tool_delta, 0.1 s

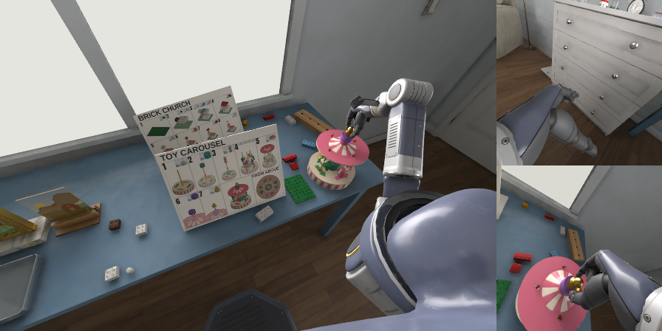R 371 457 549, -1 100 1, -2 -1 100, 19, tips 15 21 124, 15 65 125, 7 45 70, -10 42 61, -22 41 55. L -413 834 -226, -76 64 10, 13 0 99, 96, tips 15 12 123, 21 -106 124, 4 -106 125, -13 -107 122, -28 -104 102. Base. Head -22 50. Camera 1464, 0 77 64, 100 0 0

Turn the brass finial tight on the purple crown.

R501500499500500500499t490501500i510499500m500500499r500500499l500500500 L500500500500500500500 B500500500
